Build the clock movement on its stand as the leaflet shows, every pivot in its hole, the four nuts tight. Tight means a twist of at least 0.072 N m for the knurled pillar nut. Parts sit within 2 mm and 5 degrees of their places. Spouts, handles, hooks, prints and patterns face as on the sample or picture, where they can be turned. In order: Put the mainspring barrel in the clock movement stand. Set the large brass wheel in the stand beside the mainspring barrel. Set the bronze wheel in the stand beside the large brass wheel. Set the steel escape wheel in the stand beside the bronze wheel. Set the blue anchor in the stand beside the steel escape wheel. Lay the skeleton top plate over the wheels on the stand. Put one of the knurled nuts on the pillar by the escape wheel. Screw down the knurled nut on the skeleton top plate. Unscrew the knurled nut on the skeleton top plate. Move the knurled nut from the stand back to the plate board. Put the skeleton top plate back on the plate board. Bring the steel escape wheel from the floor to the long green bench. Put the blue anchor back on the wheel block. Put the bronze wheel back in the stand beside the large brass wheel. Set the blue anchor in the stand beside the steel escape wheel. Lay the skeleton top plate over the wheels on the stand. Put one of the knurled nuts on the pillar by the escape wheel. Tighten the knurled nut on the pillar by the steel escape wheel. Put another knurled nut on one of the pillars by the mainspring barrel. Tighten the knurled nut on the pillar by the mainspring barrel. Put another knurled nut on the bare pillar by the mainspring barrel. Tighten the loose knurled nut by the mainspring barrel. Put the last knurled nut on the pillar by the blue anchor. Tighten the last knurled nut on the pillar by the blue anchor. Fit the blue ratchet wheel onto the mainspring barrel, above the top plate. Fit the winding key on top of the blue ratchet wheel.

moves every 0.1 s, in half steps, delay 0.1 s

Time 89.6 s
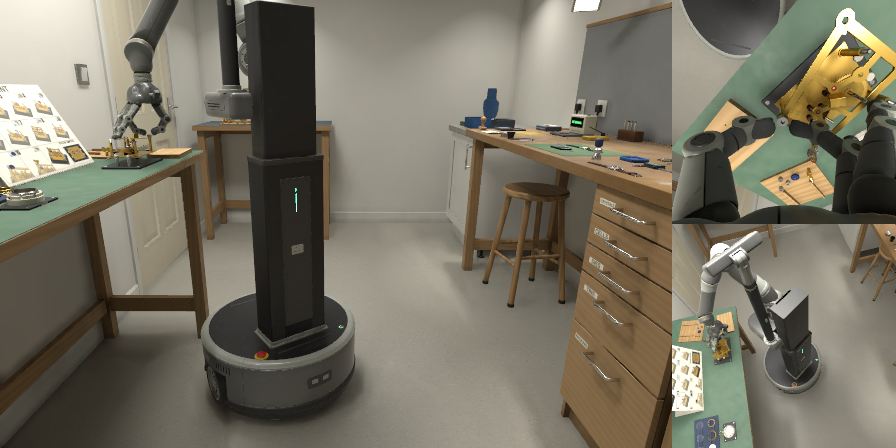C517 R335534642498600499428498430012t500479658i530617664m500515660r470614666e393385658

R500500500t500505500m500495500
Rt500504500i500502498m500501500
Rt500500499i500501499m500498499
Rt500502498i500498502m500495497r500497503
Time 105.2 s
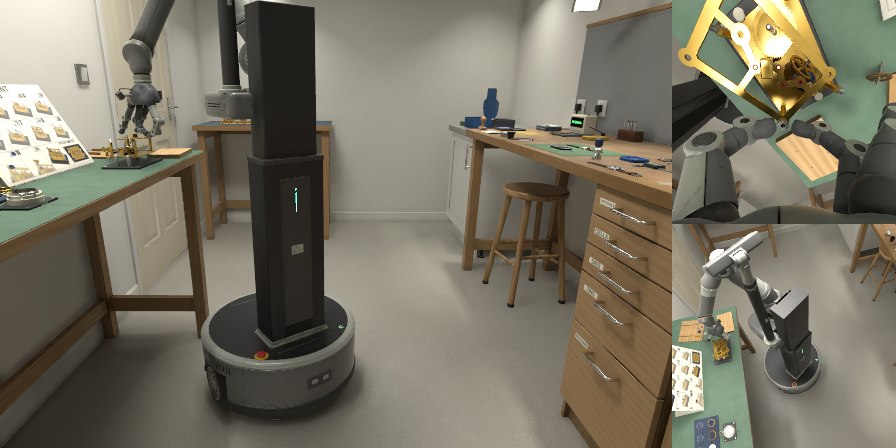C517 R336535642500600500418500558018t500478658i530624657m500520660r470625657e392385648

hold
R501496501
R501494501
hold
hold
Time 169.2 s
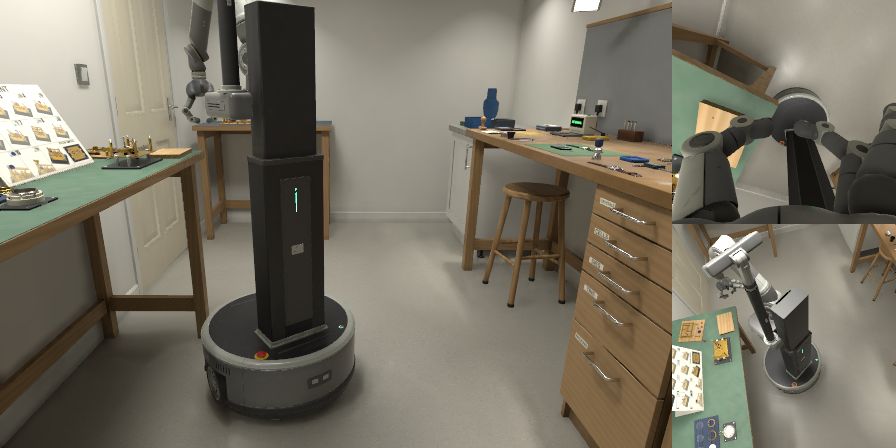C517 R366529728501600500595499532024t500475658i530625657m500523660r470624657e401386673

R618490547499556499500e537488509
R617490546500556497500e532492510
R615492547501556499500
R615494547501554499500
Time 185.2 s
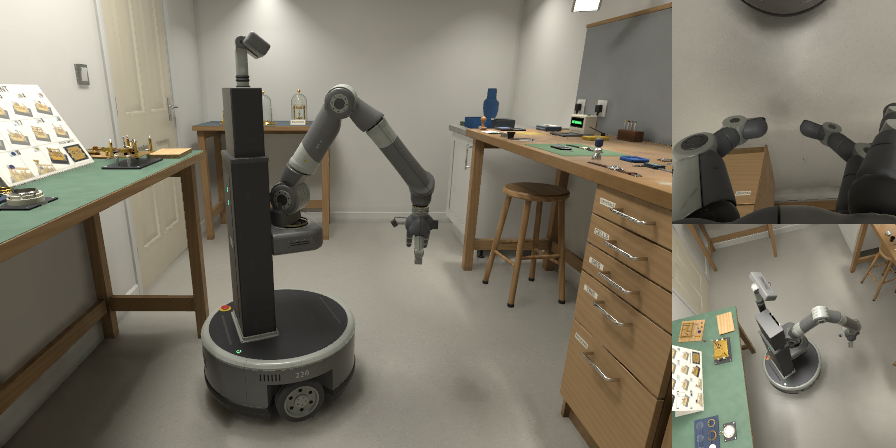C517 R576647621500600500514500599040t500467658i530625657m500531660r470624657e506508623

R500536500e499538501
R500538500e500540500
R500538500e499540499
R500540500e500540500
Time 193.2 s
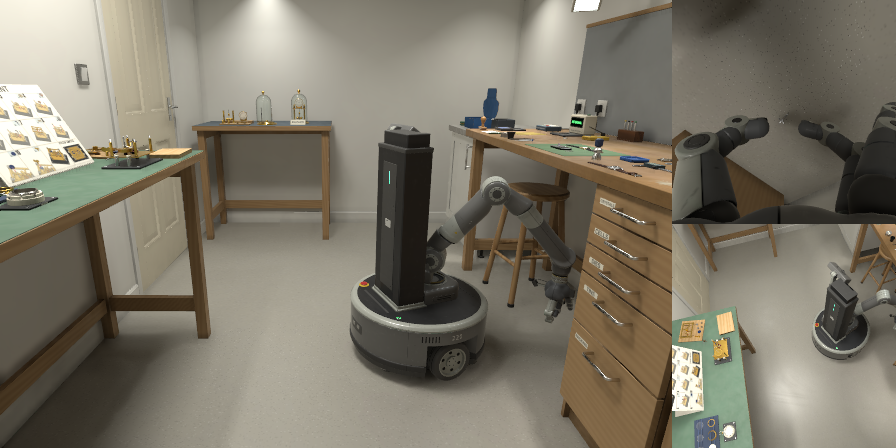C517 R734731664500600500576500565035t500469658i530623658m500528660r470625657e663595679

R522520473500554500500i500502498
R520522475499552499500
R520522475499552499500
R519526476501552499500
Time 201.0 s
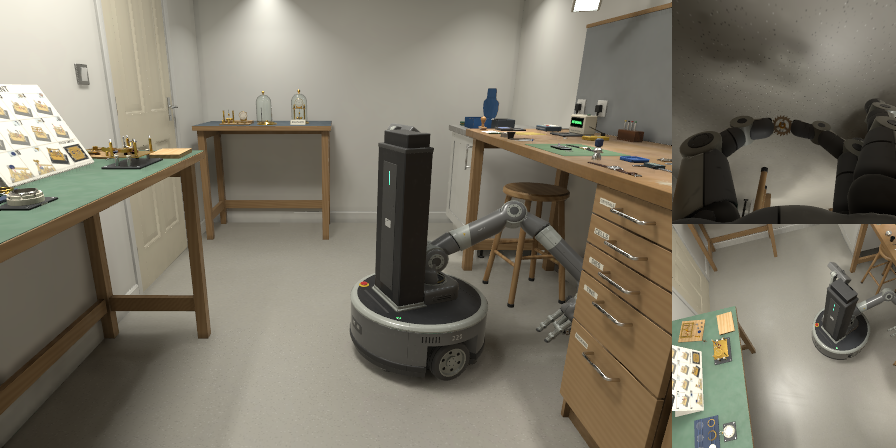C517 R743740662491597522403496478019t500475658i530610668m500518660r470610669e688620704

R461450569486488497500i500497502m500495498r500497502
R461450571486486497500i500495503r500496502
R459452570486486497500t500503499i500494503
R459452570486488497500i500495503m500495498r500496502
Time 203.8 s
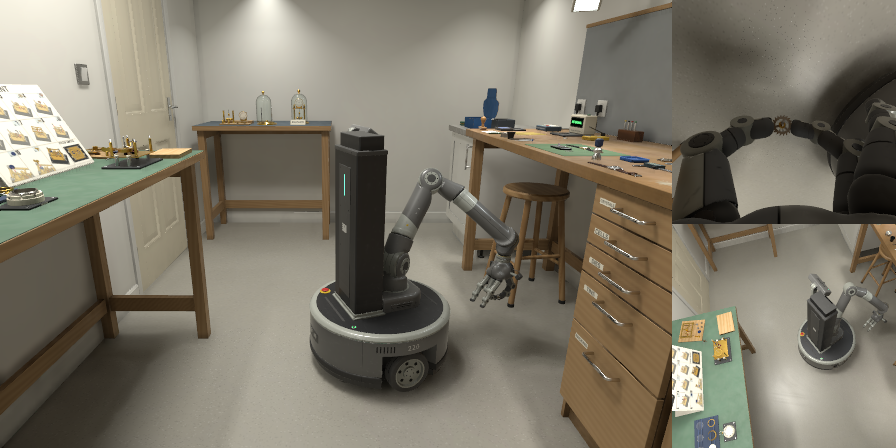C517 R670714677497600499409496459019t500475658i530610668m500518660r470610668e596591712

B430500499
B430500499
B431500499
B432500499
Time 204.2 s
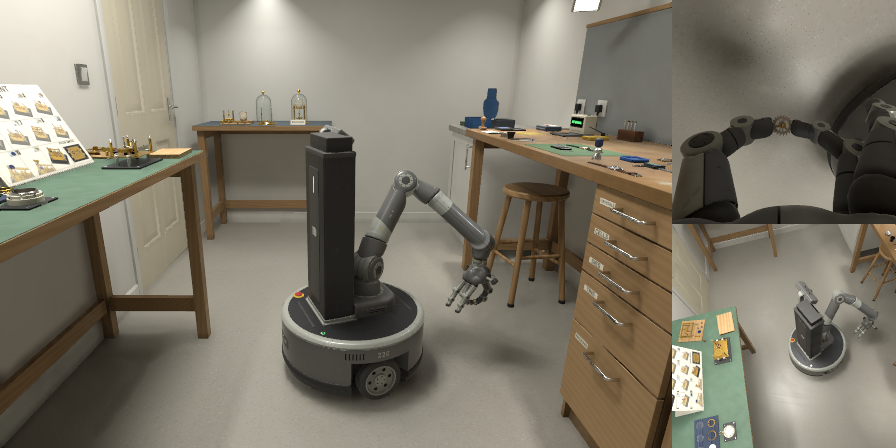C517 R641714666497600499409496460019t500475658i530610668m500518660r470610668e567591701

B435500499
B438500499
B441500499
B446500499
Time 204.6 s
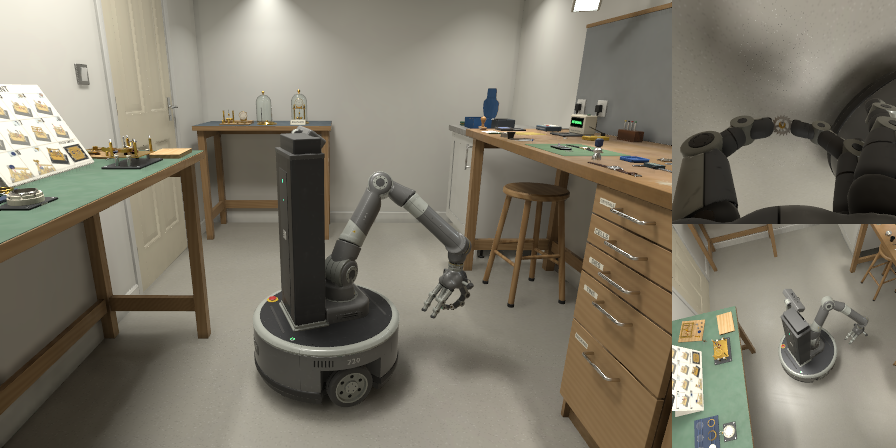C517 R614714656497600499408497460019t500475658i530610668m500518660r470610668e541591691

B451500499
B457500499
B464500499
B470500499
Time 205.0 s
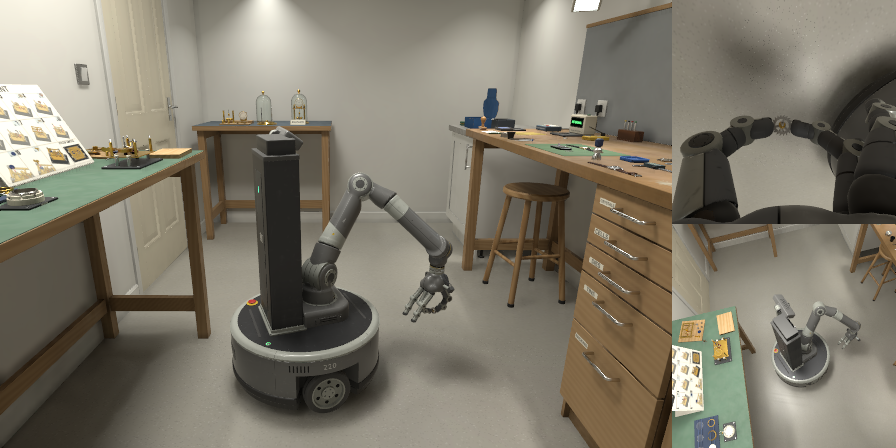C517 R596714648497600499408497460019t500475658i530610668m500518660r470610668e523591684

B477500500
B485500500
B493500500
hold
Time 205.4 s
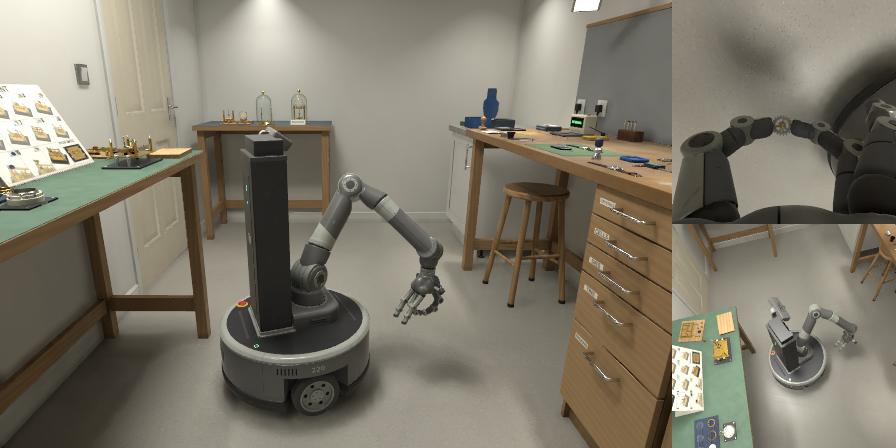C517 R589713646497600499408497460019t500475658i530610668m500518660r470610668e516591682

hold
hold
R500498500
R500494500e500494500
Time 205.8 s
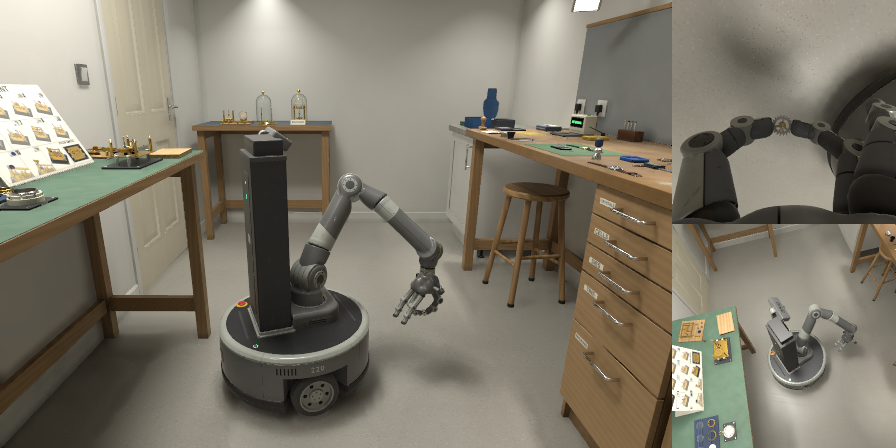C517 R589713646497600499408496460019t500475658i530610668m500518660r470610668e516591682

R500486500e500486500
R500480500e500478500
R500474500e500474500
R500468500e500468500
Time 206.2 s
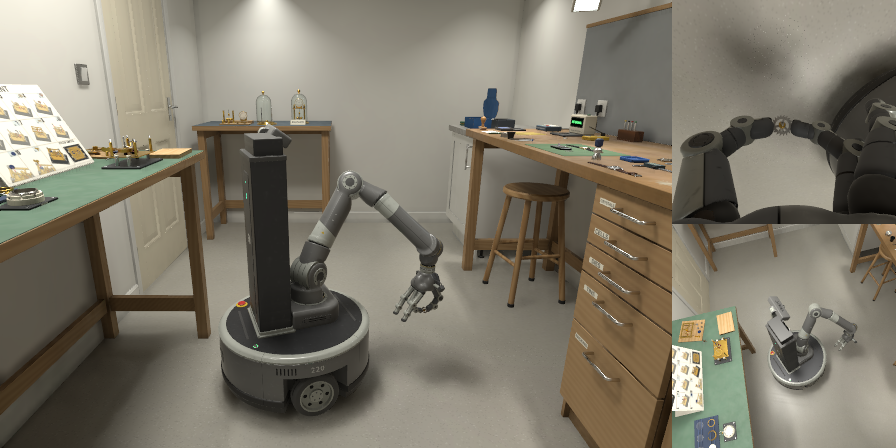C517 R589709646497600499408496460019t500475658i530610668m500518660r470610668e516587682

R500462500e500462500
R500458500e500458500
R500452500e497456500
R500450500e496456499
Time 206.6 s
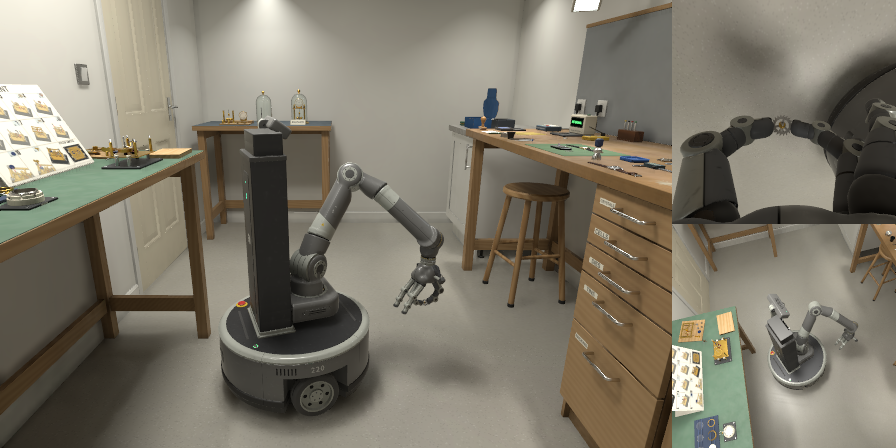C517 R589699646497600499408496460019t500475658i530610668m500518660r470610668e515578681

R500452500e496458499
R500458500e499460499
R500462500e500460500
R500462500e501460501
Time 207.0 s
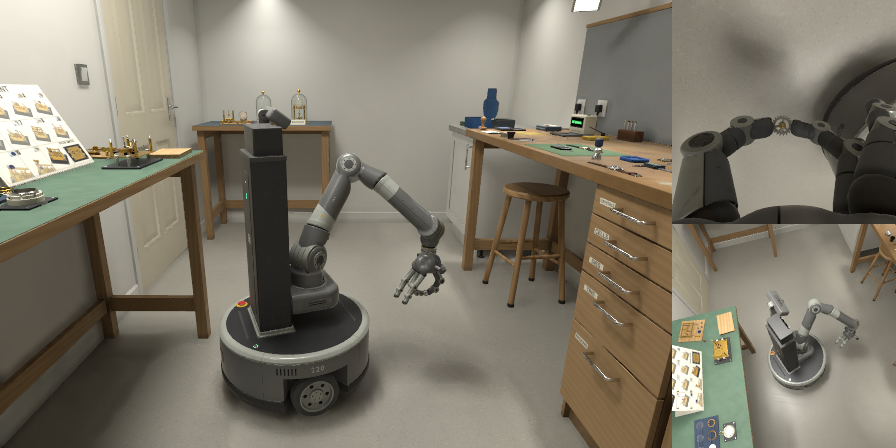C517 R589690646497600499408496460019t500475658i530610668m500518660r470610668e515569681

R500460500e501460501
R500458500e500458500
R500458500e499458499
R500460500e500460500
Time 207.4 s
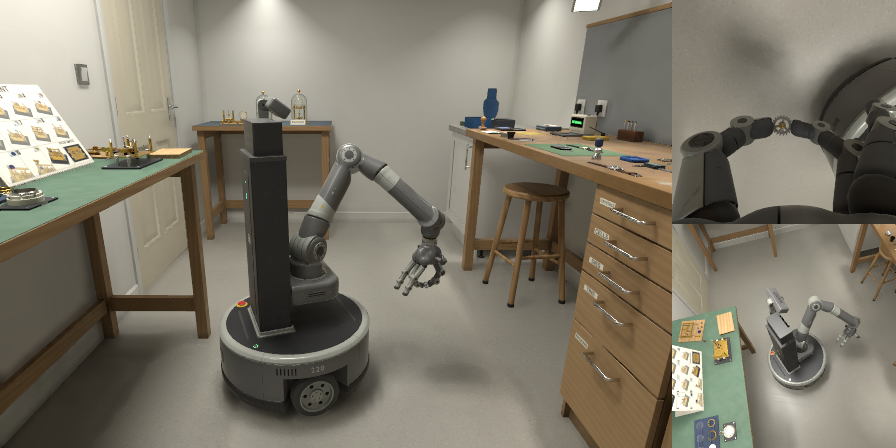C517 R589680646497600499408496460019t500475658i530610668m500518660r470610668e515559681

R500462500e501462501
R500464500e501462501
R500464500e500462500
R500462500e500462500
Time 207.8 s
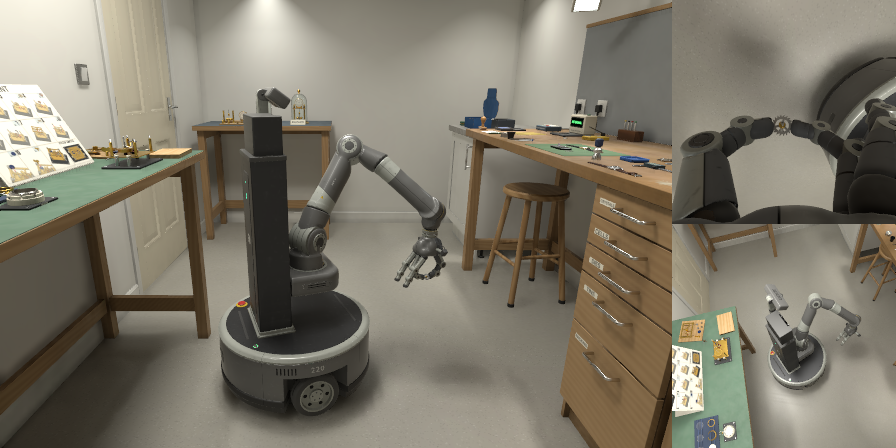C517 R589672646497600499408496460019t500475658i530610668m500518660r470610668e515551681

R500460500e500460500
R500458500t500503498i500501500m500498499e499458499
R500458500e500458500
R500460500e501460501
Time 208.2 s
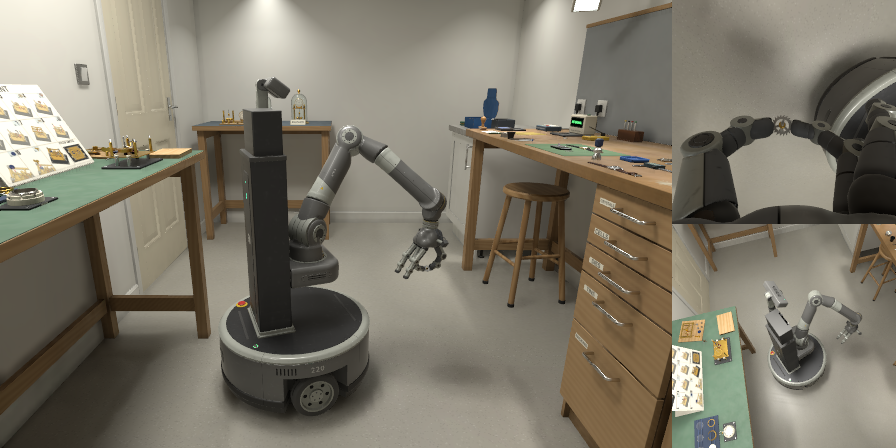C517 R589663646497600499408496460019t500476658i530611668m500518660r470610668e515542681

R500458500e500460500
R500458500i500501499m500497499e499460499
R500460500e500460500
R500464500e501460501
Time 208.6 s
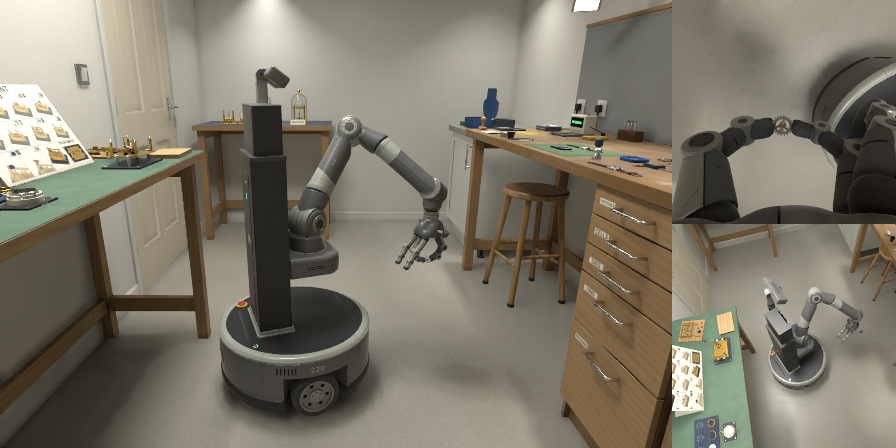C517 R589654646497600499408496460019t500476657i530611668m500519660r470610668e515533681

R500460500i500499500e500460500
R500460500e500460500
R500462500e500460500
R500462500e500460500
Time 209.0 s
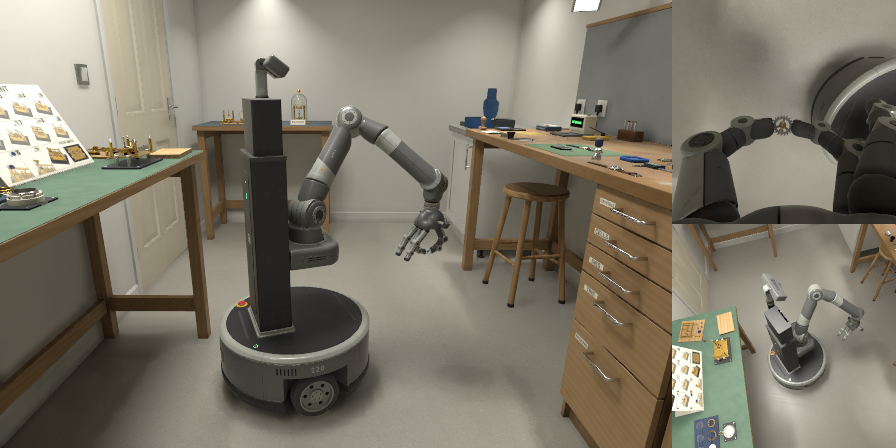C517 R589645646497600499408496460019t500476657i530610668m500519660r470610668e515524681

R500458500e500460500
R500458500e500460500
R500460500e500460500
R500462500e500460500
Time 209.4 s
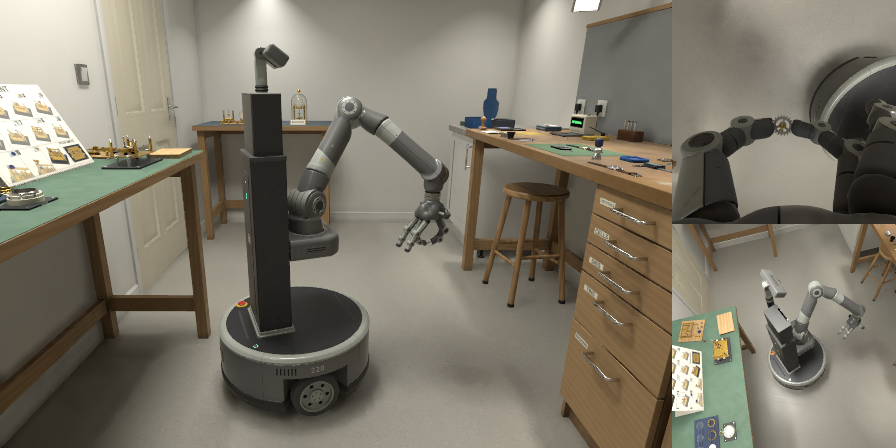C517 R589636646497600499408496460019t500476657i530610668m500519660r470610668e515515681

R500460500e500460500
R500458500e500460500
R500460500e500460500
R500462500e500460500
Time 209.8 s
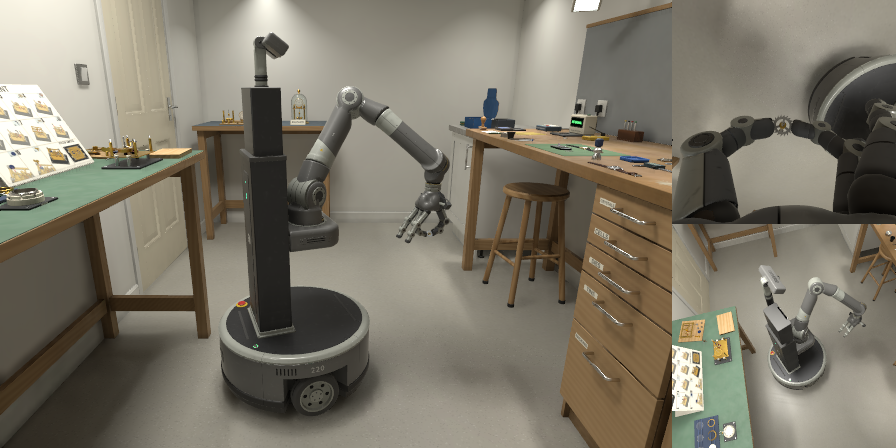C517 R589627646497600499408496460019t500476657i530610668m500519660r470610668e515506681

R500462500e501460501
R500460500e501460501
R500462500e501460501
R500466500e504462501
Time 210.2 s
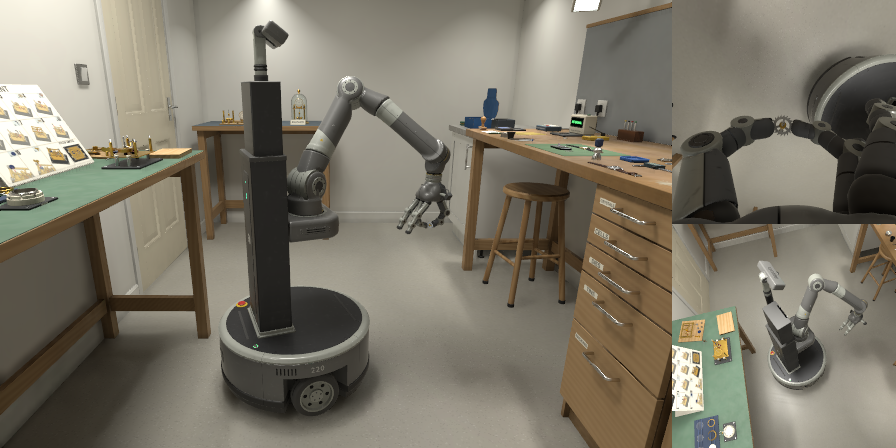C517 R590619646497600499408497460019t500476657i530610668m500519660r470610668e515497681

R500472500e504466501
R499480499e503476500
R499486499e500486500
R500492500e500492500
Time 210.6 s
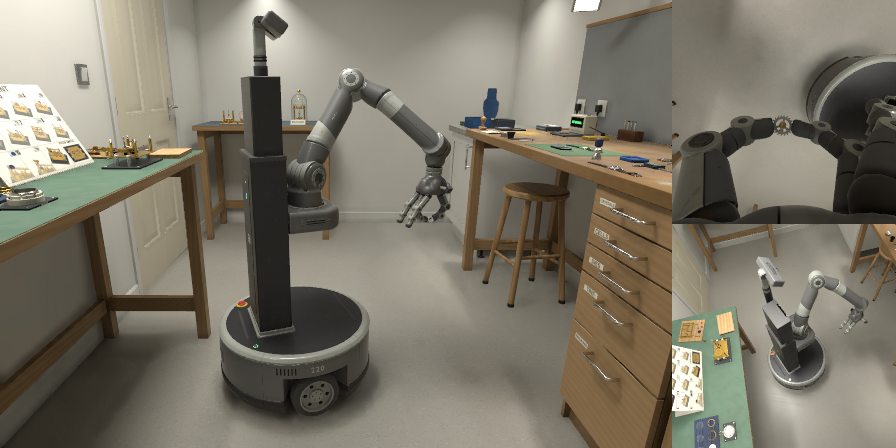C517 R589614646497600499408496460019t500476657i530610668m500519660r470610668e516492682

Re500498500
hold
hold
hold
R500496500
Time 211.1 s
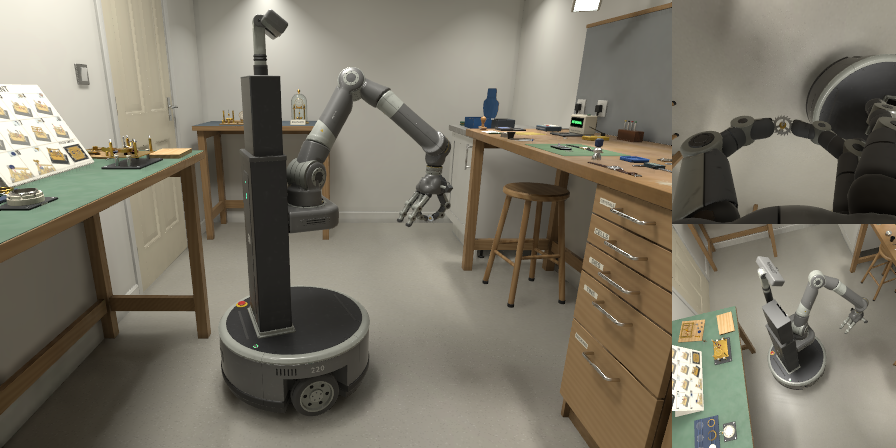C517 R589614646497600499408496460019t500476657i530610668m500519660r470610668e516491682

R500492500t500502500m500496498e500494500
R500486500e500486500
R500482500e500480500
R500476500e500474500
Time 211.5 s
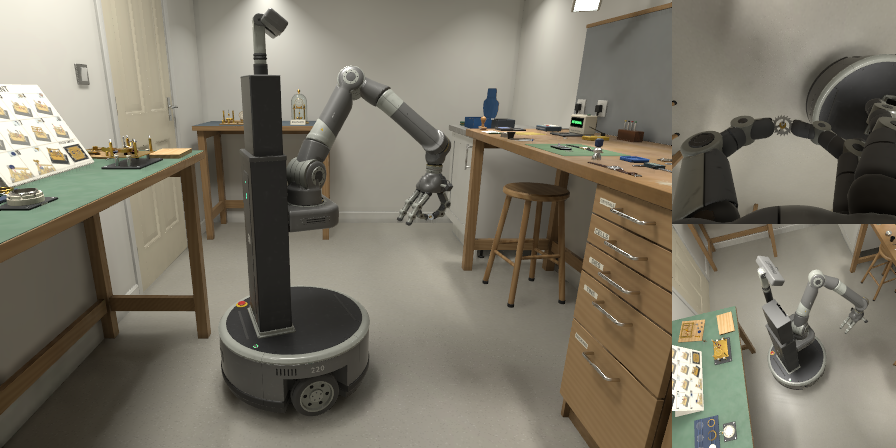C517 R589611646497600499408496460019t500476658i530610668m500518660r470610668e516489682

R500468500e500468500
R500462500e500462500
R500456500e499458499
R500452500e496456499
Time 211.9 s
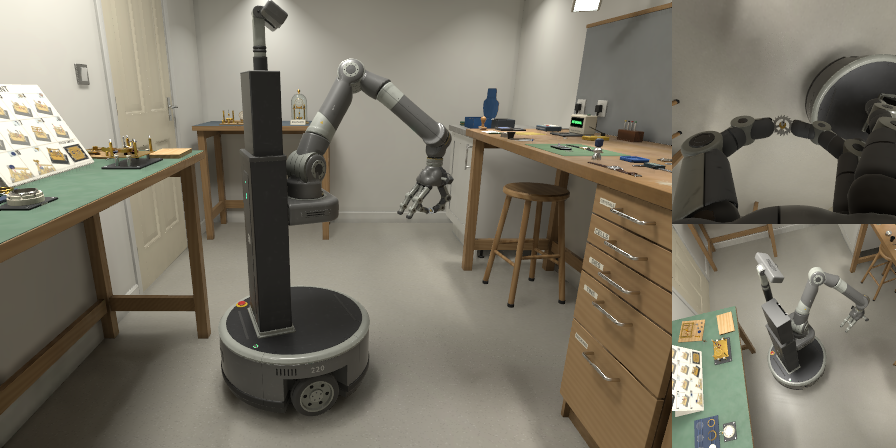C517 R589604646497600499408496460019t500476658i530610668m500518660r470610668e516481681

R500450500e496456499
R500452500e497458500
R500458500e500460500
R500462500e503462500
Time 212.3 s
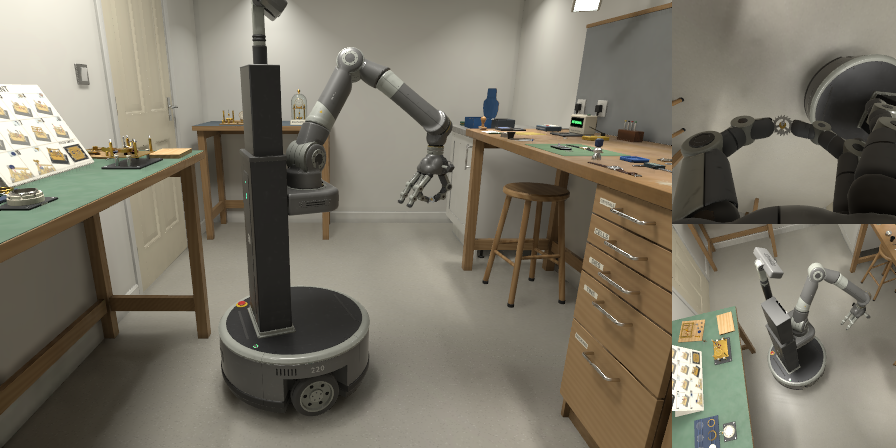C517 R589593646497600499408496460019t500476658i530610668m500518660r470610668e515471681

R500462500e503460500
R500458500e500458500
R500456500e499458499
R500458500e500460500
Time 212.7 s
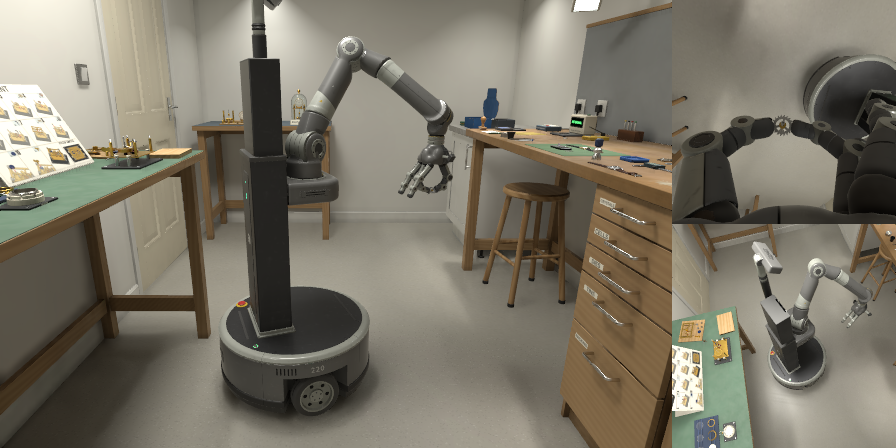C517 R589584646497600499408496460019t500476658i530610668m500518660r470610668e515462681

R500460500e500460500
R500460500e500460500
R500462500e500460500
R500462500e501460501
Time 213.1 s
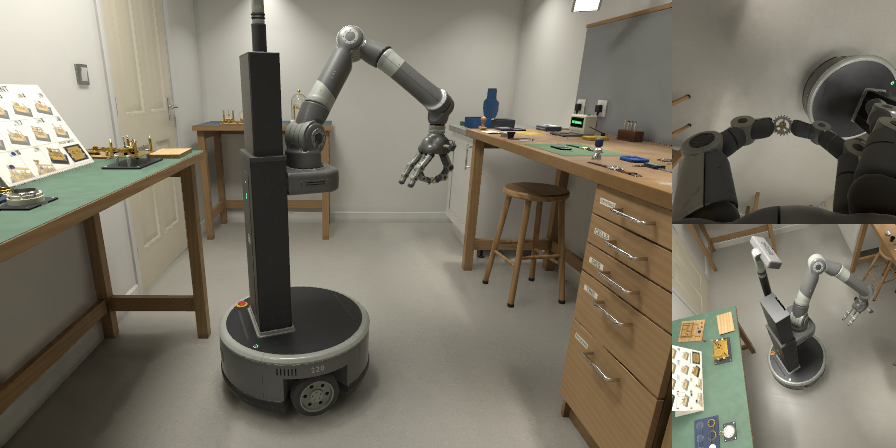C517 R590575646497600499408496460019t500476658i530610668m500518660r470610668e515453681

R500458500e500458500
R500458500e500458500
R500458500e500458500
R500458500e500458500
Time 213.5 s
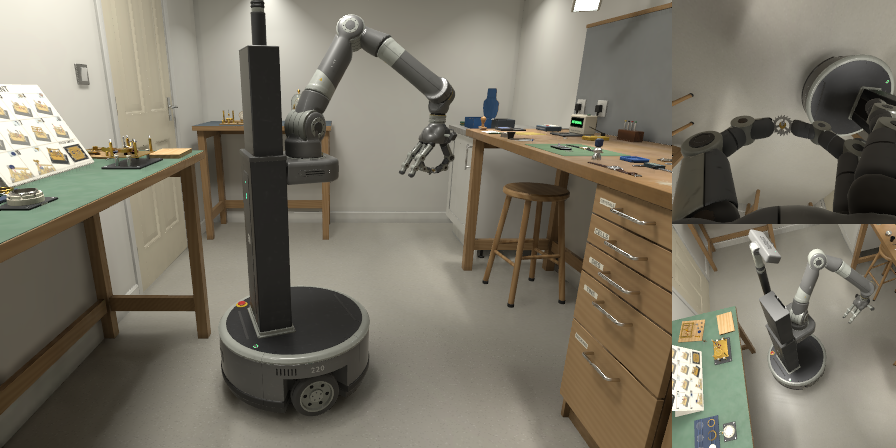C517 R589566646497600499408496460019t500476658i530610668m500518660r470610668e515444681

R500456500e499458499
R500458500e500460500
R500460500e501460501
R500460500e500458500
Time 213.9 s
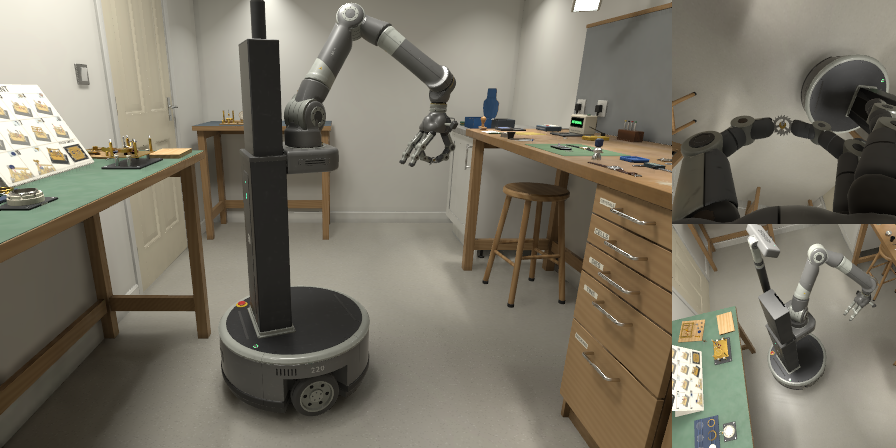C517 R590557646497600499408496460019t500476658i530610668m500518660r470610668e515435681

R500460500e500458500
R499458499e500458500
R500456500e500458500
R500460500e500460500
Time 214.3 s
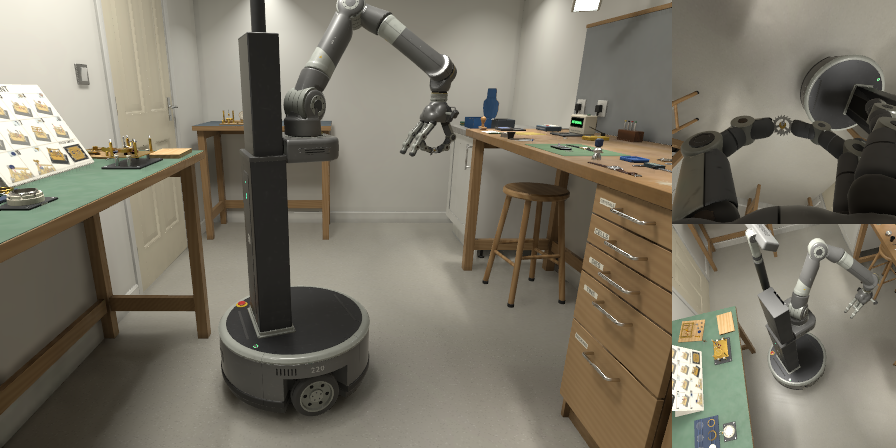C517 R589547646497600499408496460019t500476658i530610668m500518660r470610668e515425681

R500460500e500460500
R500460500e500460500
R500458500e500460500
R500460500e500460500
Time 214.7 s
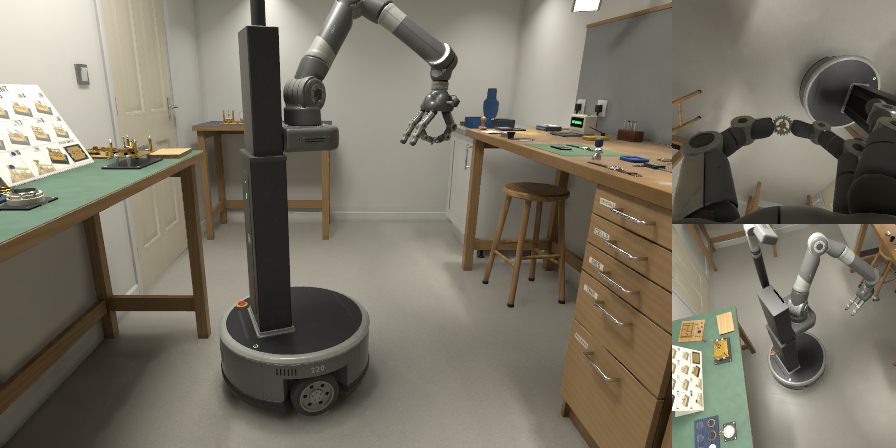C517 R589538646497600499408496460019t500476658i530610668m500518660r470610668e515416681

R500462500e500460500
R500462500e500460500
R500460500e500460500
R500458500e500460500
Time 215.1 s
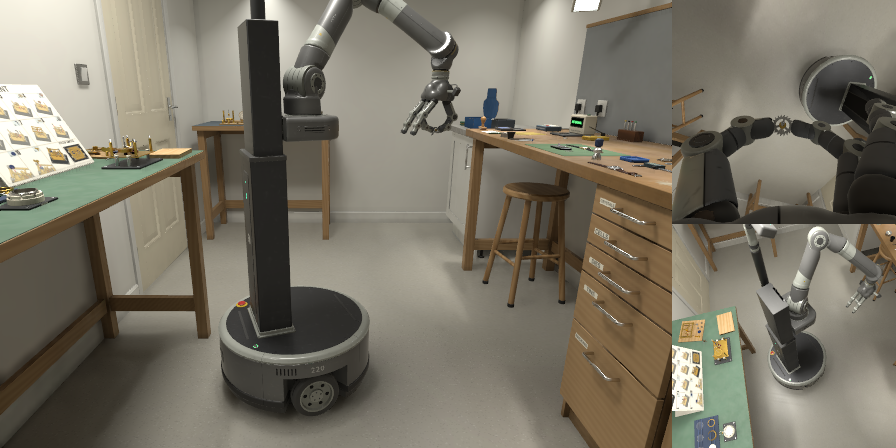C517 R589530646497600499408496460019t500476658i530610668m500518660r470610668e515407681

R500460500e500460500
R500460500e500460500
R500460500e501460501
R500464500e504460501
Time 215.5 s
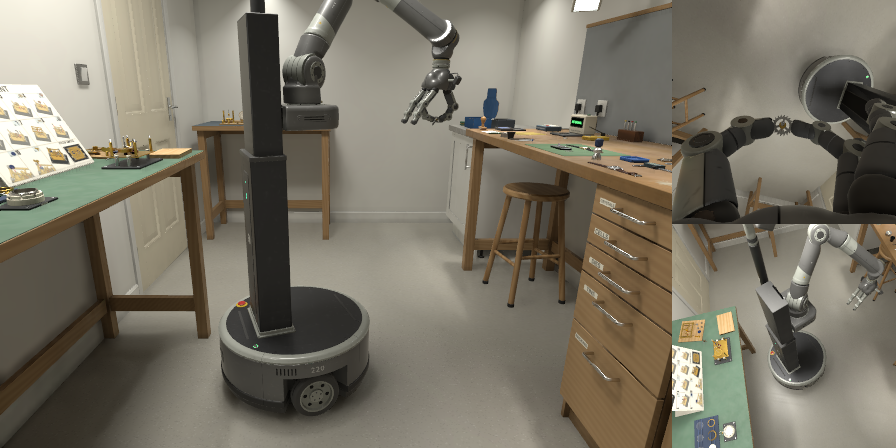C517 R590521646497600499408496460019t500476658i530610668m500518660r470610668e515398681

R500470500e507462502
R500476497e504472501
R500484497e501482501
R500490500e500490500
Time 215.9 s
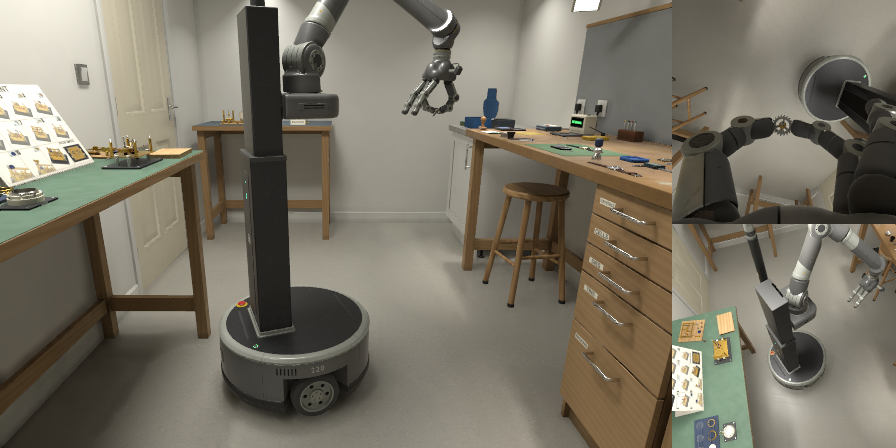C517 R590515646497600499408496460019t500476658i530610668m500518660r470610668e516392682

R499494501
hold
R500498500
hold
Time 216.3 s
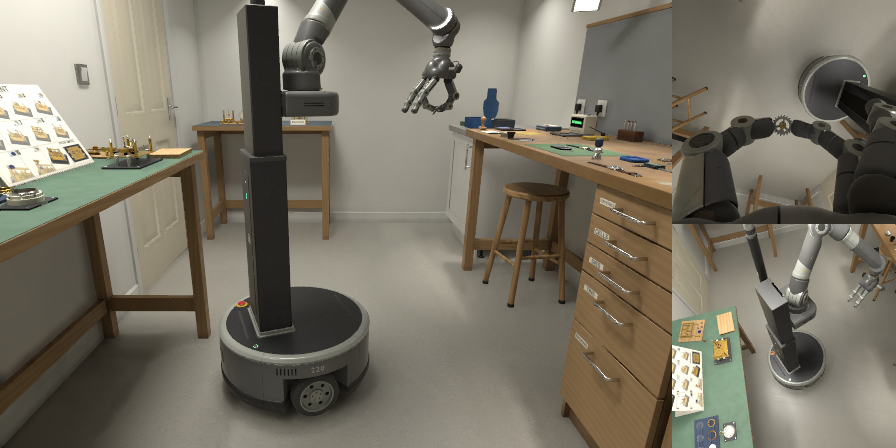C517 R589514646497600499408496460019t500476658i530610668m500518660r470610668e516391682

hold
hold
B500500502
B500500507
B500500513
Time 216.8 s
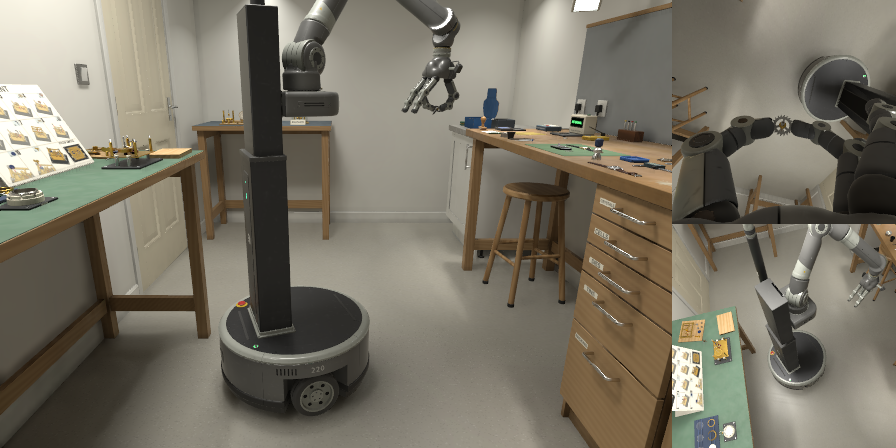C517 R589514647497600499409496459019t500476658i530610668m500518660r470610668e516391682

B500500518
B500500522
B500500527
B500500532
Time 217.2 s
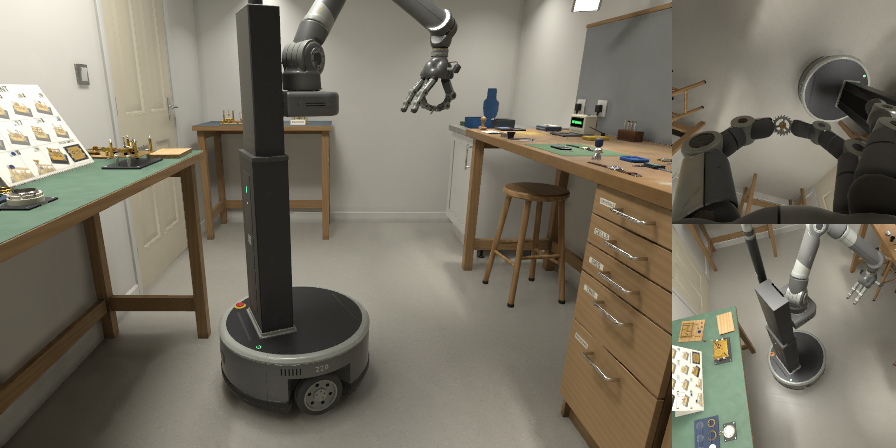C517 R589514655497600499412496453019t500476658i530610668m500518660r470610668e513391686

B500500537
R499498501 B500500542
B500500546
B500500549
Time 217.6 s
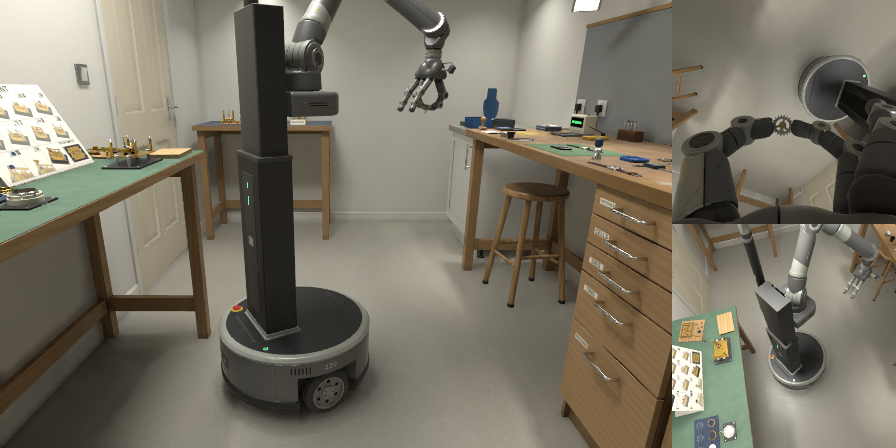C517 R586513672497600498418496443019t500476658i530610668m500518660r470610668e506391692

R500500500 B500500553
B500500558
B500500561
B500500564
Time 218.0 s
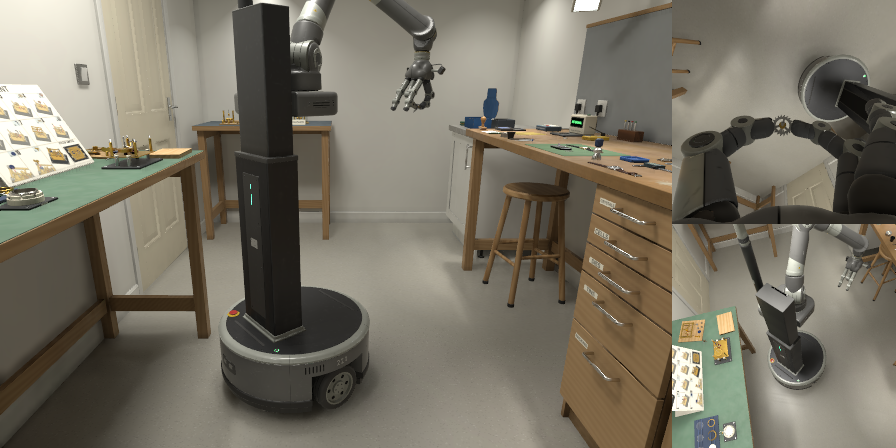C517 R578514694497600498430496429019t500476658i530610668m500518660r470610668e497391699

R500500500 B500500568
B500500571
B500500573
B500500576
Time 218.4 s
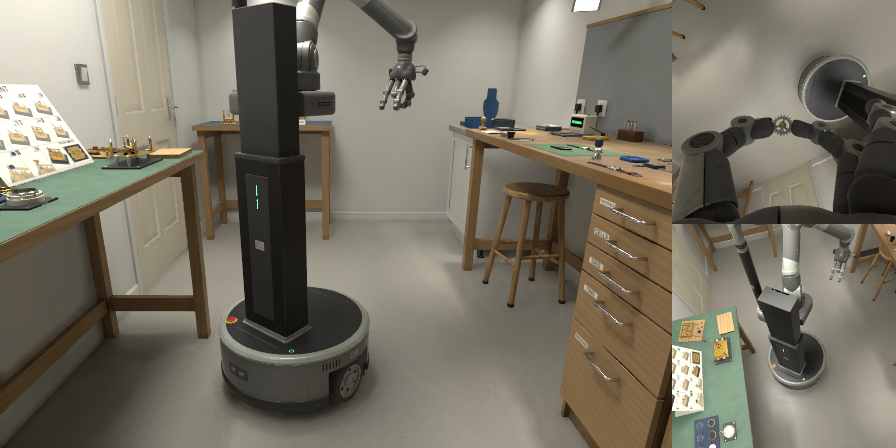C517 R564514718498600497446496416019t500476658i530610668m500518660r470610668e483391706

B500500578
R499500501 B500500580
B500500581
B500500582
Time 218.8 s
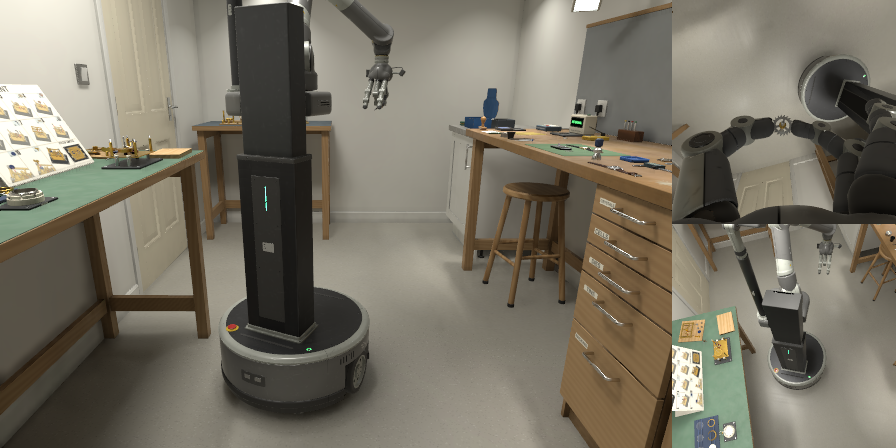C517 R542514741499600497469496405019t500476658i530610668m500518660r470610668e466392710

B500500584
B500500585
B500500585
B500500585
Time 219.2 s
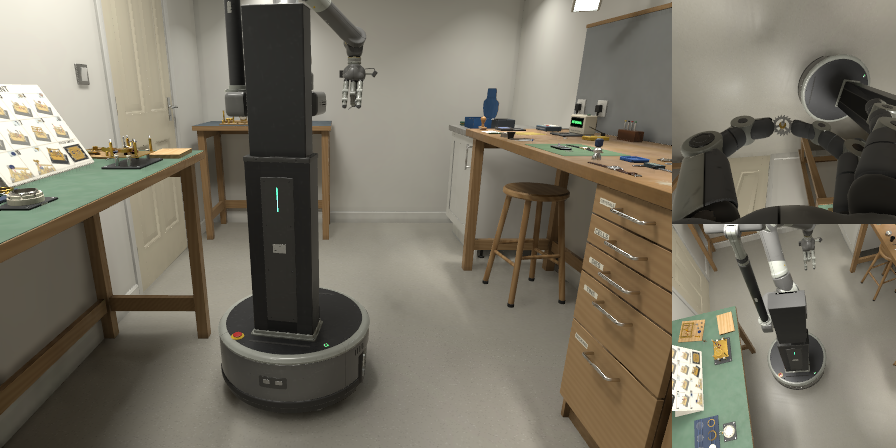C517 R513514759500600496494496400019t500476658i530610668m500518660r470610668e448392709

B500500585
B500500584
B500500584
B500500583
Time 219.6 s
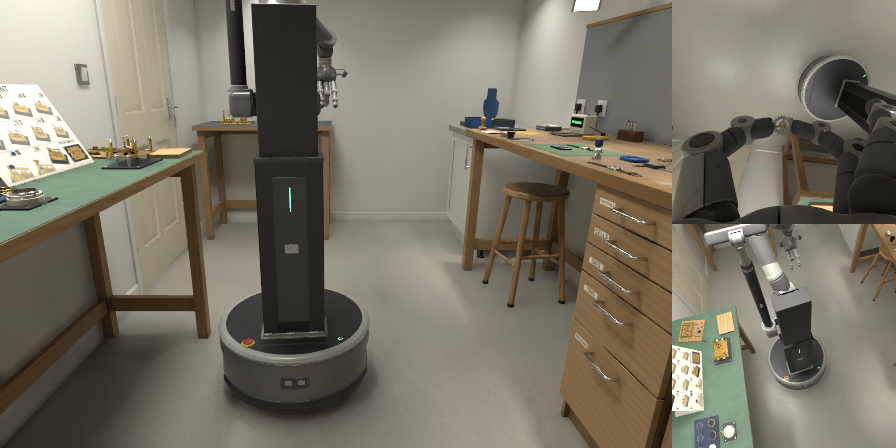C517 R480514769501600496520496402019t500476658i530610668m500518660r470610668e431392704

B500500581
B500500579
B500500577
B500500575
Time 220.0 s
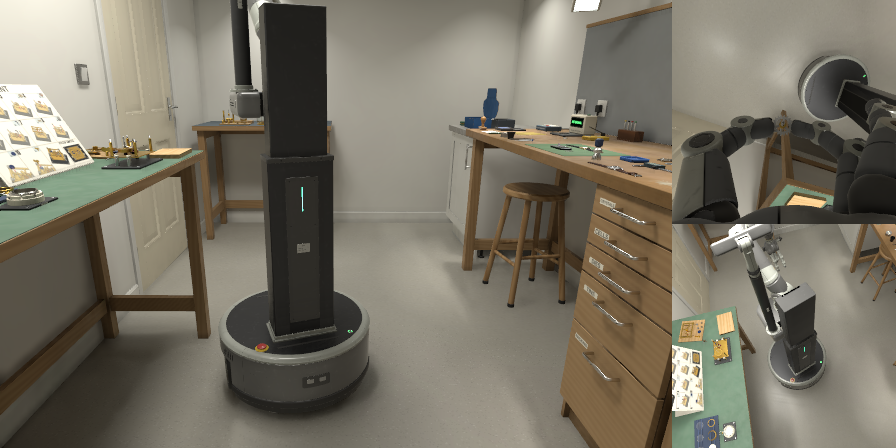C517 R448514770502600497544496410019t500476658i530610668m500518660r470610668e416392695

B500500572
B500500569
B500500566
B500500563
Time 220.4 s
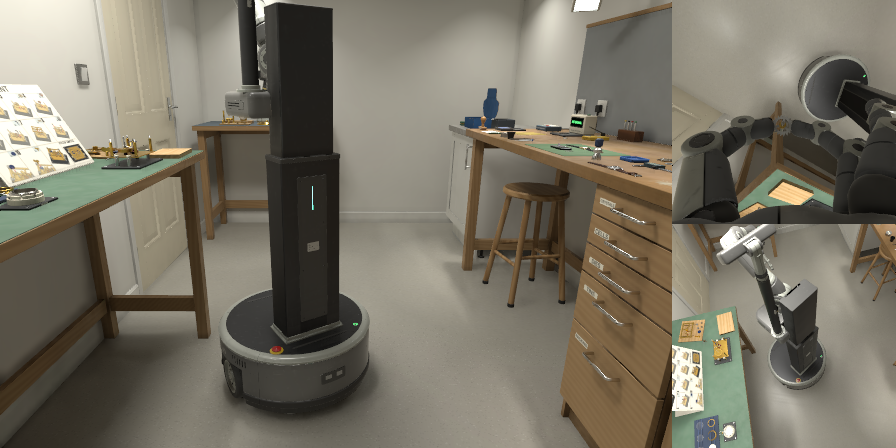C517 R421514764502600497562496422019t500476658i530610668m500518660r470610668e405392684

B500500560
R503498500 B500500556
B500500552
Rt500502498m500497499 B500500547
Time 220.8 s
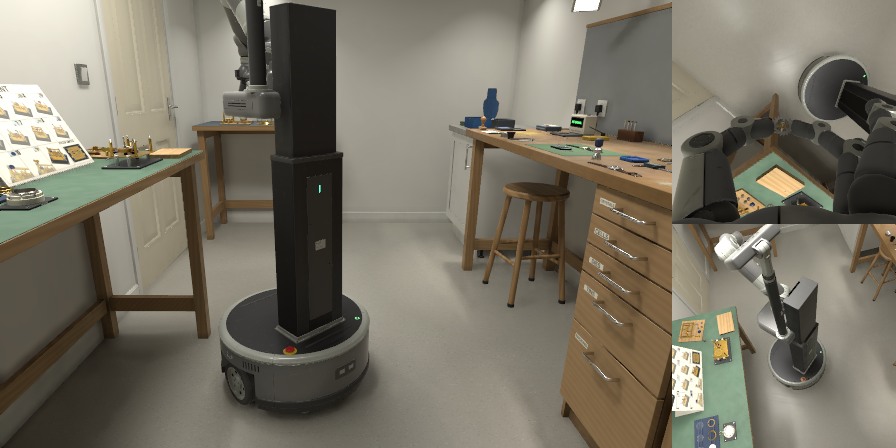C517 R400513755503600498575496434019t500476658i530610668m500518660r470610668e399391674

B500500543
B500500539
B500500535
B500500530
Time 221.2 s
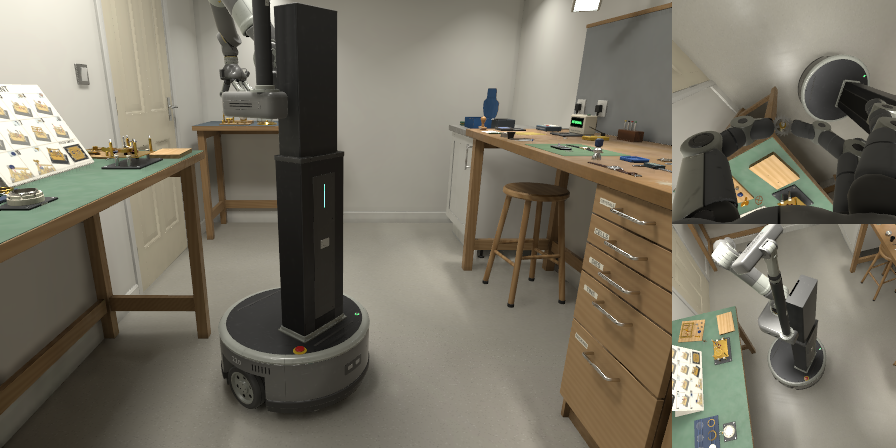C517 R386513747503600498582496443019t500476657i530610668m500518660r470610668e395391666

B500500525
R501500501 B500500520
B500500515
R501500501 B500500510
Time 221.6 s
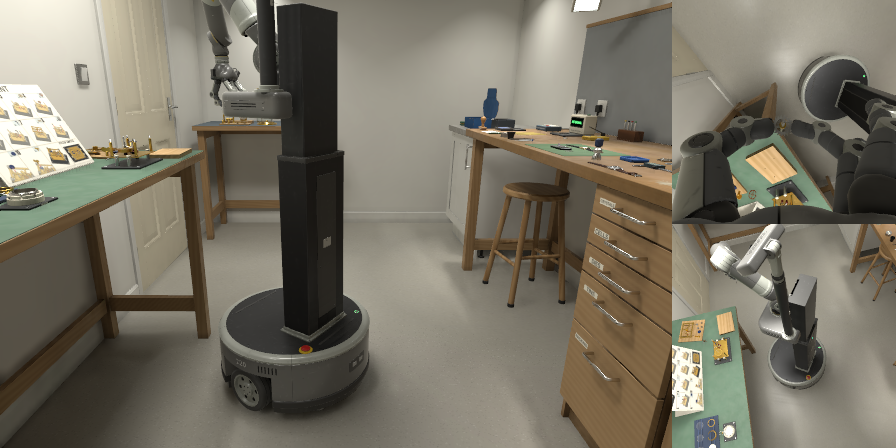C517 R380513742503600498586496449019t500476657i530610668m500518660r470610668e394391662

hold
hold
R499500499 B500500500
R490504487500494500500
